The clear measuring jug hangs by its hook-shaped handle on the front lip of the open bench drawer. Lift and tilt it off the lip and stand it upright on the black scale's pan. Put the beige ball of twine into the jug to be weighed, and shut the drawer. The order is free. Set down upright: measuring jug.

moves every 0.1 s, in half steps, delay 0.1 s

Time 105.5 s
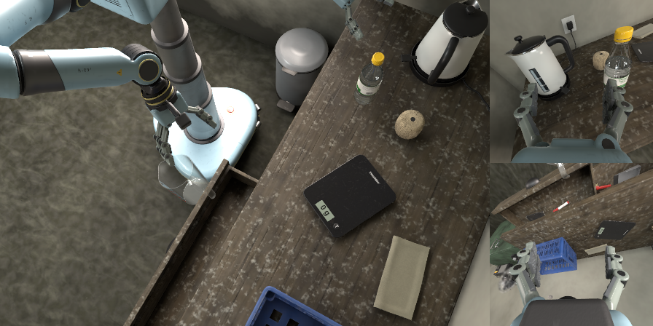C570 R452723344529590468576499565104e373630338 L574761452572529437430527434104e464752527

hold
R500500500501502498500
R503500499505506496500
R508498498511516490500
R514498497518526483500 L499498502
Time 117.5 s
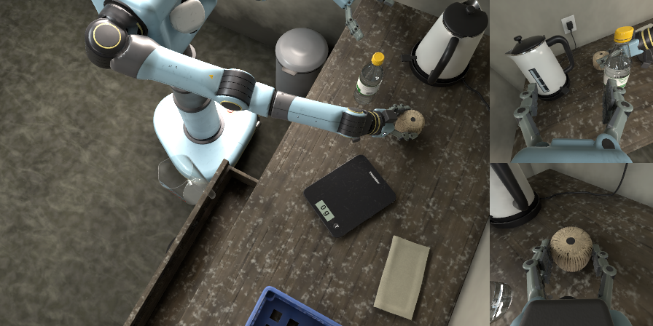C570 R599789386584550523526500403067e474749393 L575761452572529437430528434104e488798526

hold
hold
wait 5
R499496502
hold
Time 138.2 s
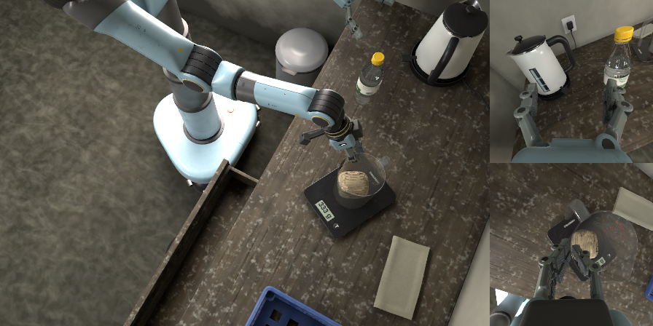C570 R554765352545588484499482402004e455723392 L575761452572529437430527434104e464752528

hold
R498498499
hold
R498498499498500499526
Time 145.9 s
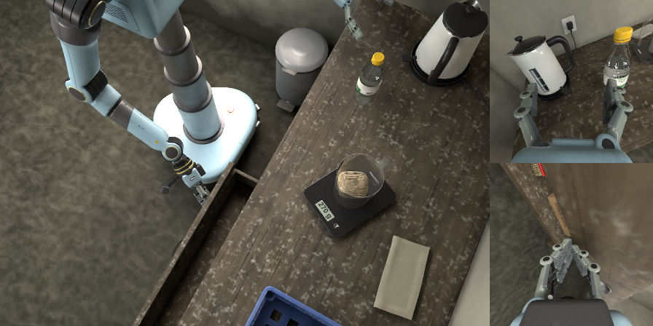C570 R449846339547561436537421451000e364764410 L574761452572529437430528434104e468766529

R569500463494500494500
R568498464493500496500 L500500500
R567500463493500496500
R566500465494500494500
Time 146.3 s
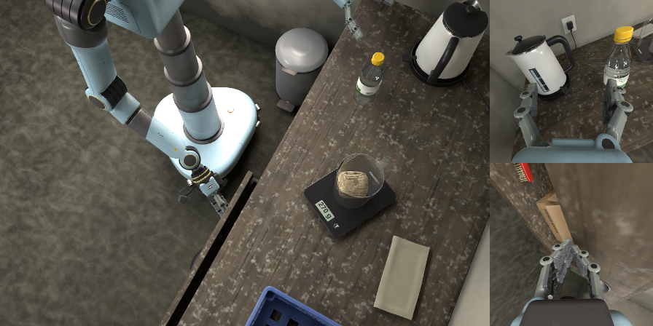C570 R464846331549556433534417455000e378767405 L574761452572529437431527434104e468766528

R564500468494500494500
R553500474495500497500
R540502480495500497500
R528502484
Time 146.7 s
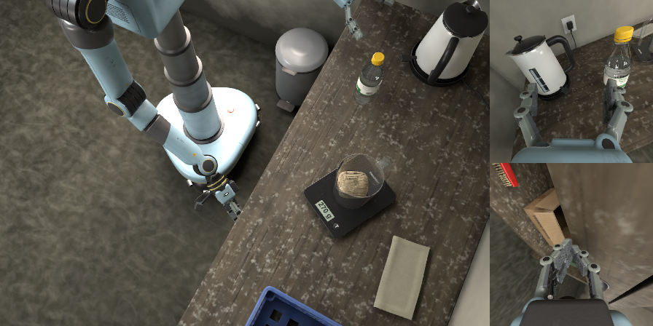C570 R477845324551551431531414459000e393768400 L575761452572529437430527434104e468766528

R524500487
R522500487
R521500489
R513500494
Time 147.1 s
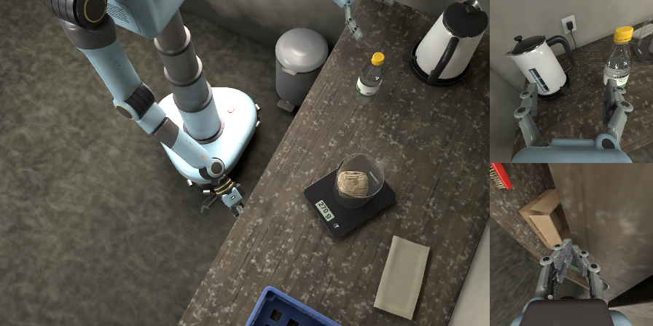C570 R482846321551550430530414460000e400767397 L574761452572529437430527434104e468766528

hold
hold
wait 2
R498500499
hold
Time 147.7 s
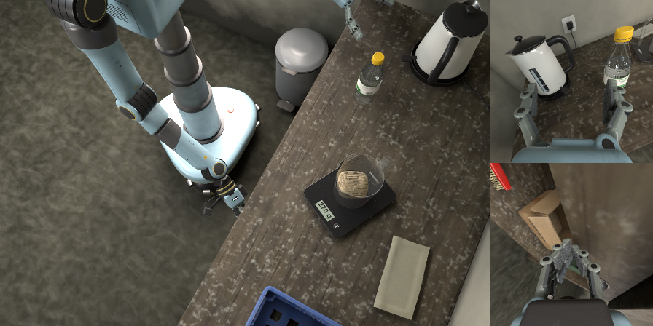C570 R483846321551550431530414460000e402767396 L575761452572529437430527434104e468766528

R498500499
hold
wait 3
R505500499
R509500496
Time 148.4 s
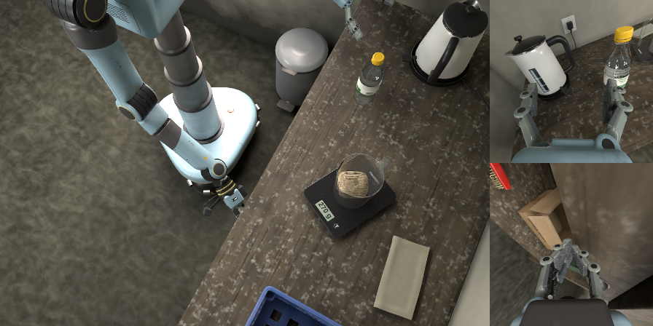C570 R483846321551550431530414460000e402767396 L574761452572529437430527434104e468766528

R510498495
R510498495
R508500495
R508500495
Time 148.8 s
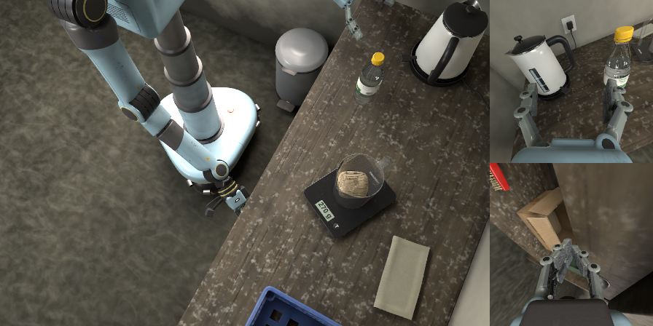C570 R485846320551550431530414460000e404766395 L575761452572529437430527434104e468766528

R508500495
R509500496
R509500496
R509500496
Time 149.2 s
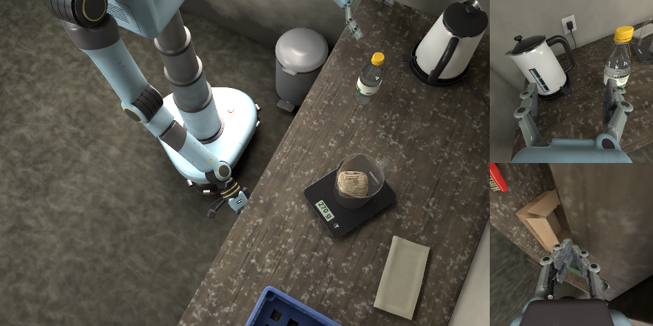C570 R487846319551550430530414460000e407766393 L575761452572529437430527434104e468766528

R511498493
R500500500
hold
R501498498
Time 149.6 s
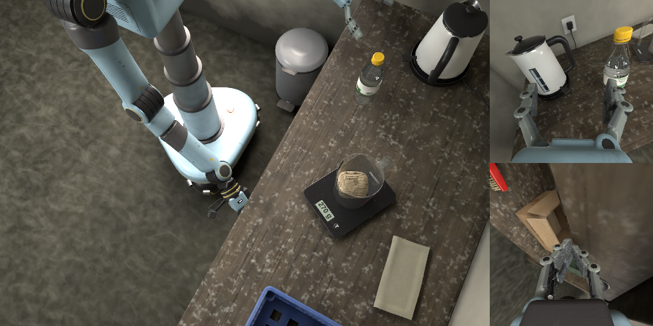C570 R487846319551550430530414460000e407765393 L574761452572529437430527434104e468766529

hold
hold
R501498498
hold
R497496501
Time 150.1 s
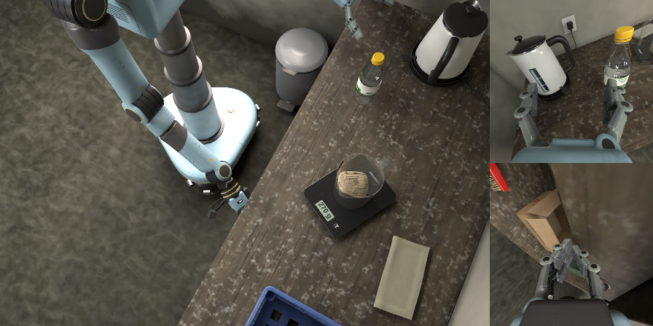C570 R487846319551550431530414460000e407765393 L575761452572529437430527434104e468766528

R487496506498500499500
R470498515
R452498525501500498524
R439496531
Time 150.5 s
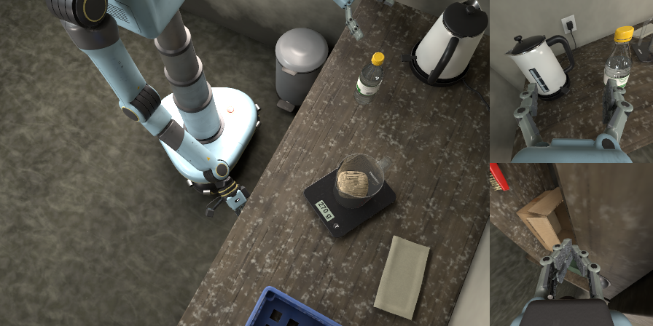C570 R484846320552550430530413460000e403766395 L575761452572529437430527434104e468766528

R431496537498500499540
R431496537498500499540
R437496534498500499540
R451496527498500499540
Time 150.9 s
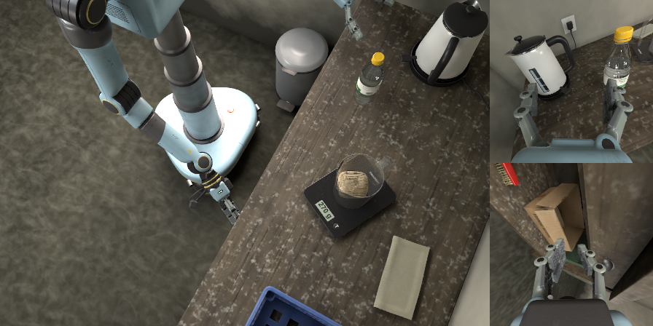C570 R470846328552550431530413460031e387768402 L574761452572529437430527434104e468766528

R466498517498500499540
R481500507500500500540
R493500503500500500530
hold
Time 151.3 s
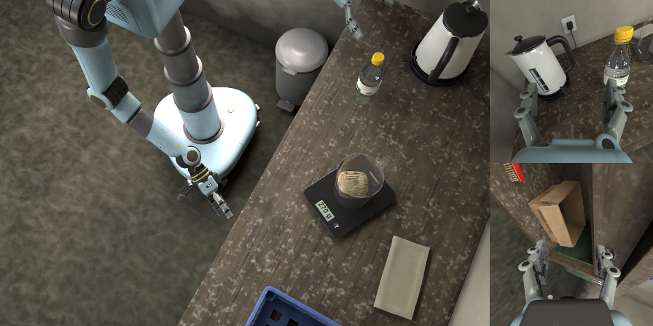C570 R462845332552549430529413460088e379767406 L574761452572529437430527434104e468766528

hold
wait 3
R502498501
hold
hold
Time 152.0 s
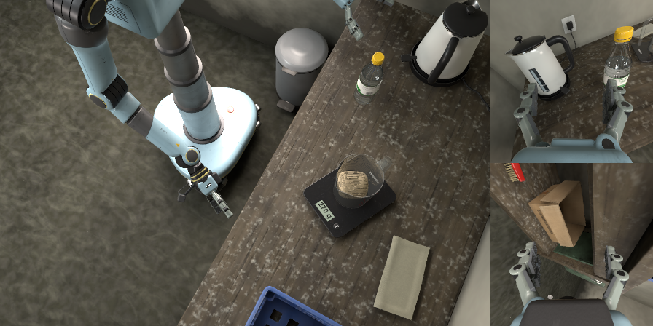C570 R462845332552549430529413460104e379767406 L574761452572529437430527434104e468766528

hold
hold
hold
hold
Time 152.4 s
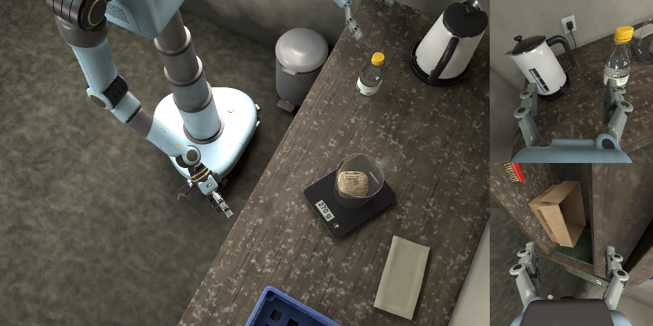C570 R462845332552549430529413460104e379767406 L574761452572529437430527434104e468766528

hold
hold
hold
hold
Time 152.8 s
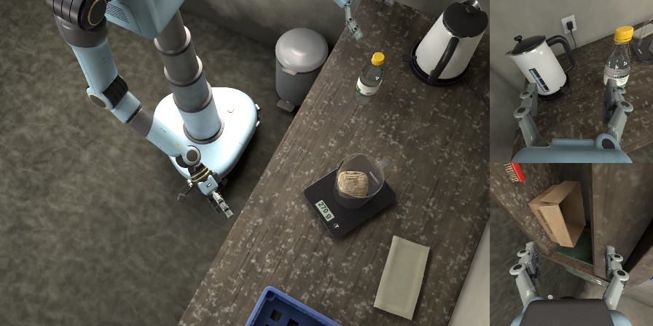C570 R462845332552549430529413460104e379767406 L574761452572529437430527434104e468766528

done
